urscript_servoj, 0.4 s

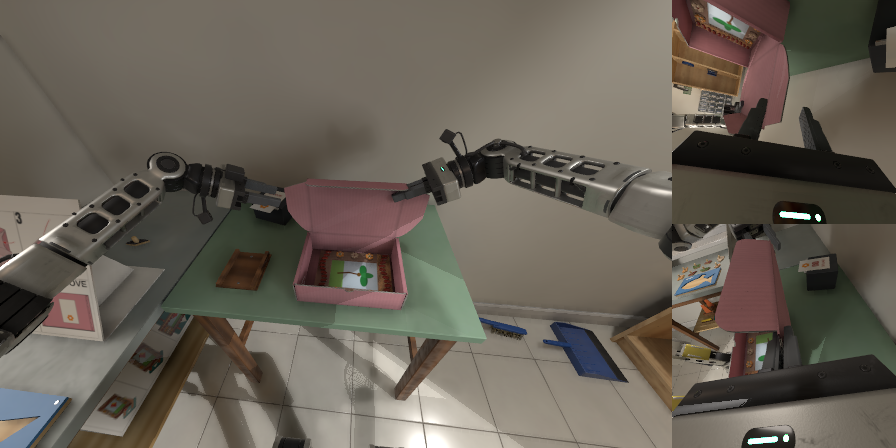R joints 86 36 -98 57 -23 65 -88, 577 -109 207, 2 88 -47, 100 -3 -2, 3. L joints 48 47 -39 80 108 -61 123, 571 191 196, 36 -81 -47, 91 41 0, 46. Torso joints 375. Base. Head 4 41. Camera 124 6 506, 75 5 -66, 7 -100 0
servoj([1.4982, 0.6199, -1.7095, 1.0008, -0.4074, 1.1345, -1.5323]) # right
rq_move(249) # right
servoj([0.8415, 0.8140, -0.6788, 1.4005, 1.8936, -1.0579, 2.1476]) # left
rq_move(149) # left
set_torso([0.375])
set_base([0.000, 0.000, 0.0000])
set_head([0.0687, 0.7191])

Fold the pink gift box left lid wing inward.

servoj([1.4987, 0.6202, -1.7097, 1.0006, -0.4072, 1.1356, -1.5315]) # right
rq_move(255) # right
servoj([0.7347, 0.8437, -0.6848, 1.5945, 1.7768, -0.7837, 2.3512]) # left
